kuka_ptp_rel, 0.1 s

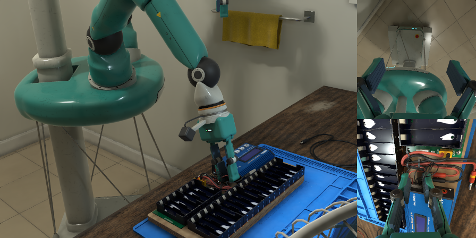R joints 54 32 94 -37 21 -71, 369 -663 46, 17 -31 -94, -69 64 -34, 20. L joints -41 37 80 -15 77 47, 433 -63 290, 0 0 -100, 0 -100 0, 96. Torso joints 511. Camera 264 -1489 559, 0 91 -41, 100 -3 -6

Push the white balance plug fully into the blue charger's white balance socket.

R: PTP_REL {A1 0.39, A2 -0.20, A3 0.19, A4 1.18, A5 -0.18, A6 -1.86}
R: GRIP(14.2)
L: PTP_REL {A1 -0.06, A2 -0.08, A3 0.11, A4 -0.01, A5 -0.03, A6 0.07}
